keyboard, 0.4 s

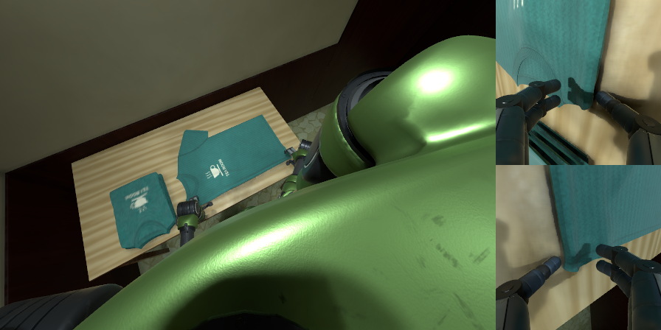R 259 943 425, -25 83 49, -39 -55 74, 45, tips 0 -31 145, 12 31 147, -12 30 147. L -279 943 134, -26 84 48, 40 54 -74, 45, tips 0 31 145, 12 -30 147, -12 -30 147. Base. Camera 975, 0 93 36, 100 0 0

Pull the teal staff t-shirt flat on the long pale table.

R> d4 r6 s6 z11 L> d3 r6 s5 z10 thumb 0 1 0
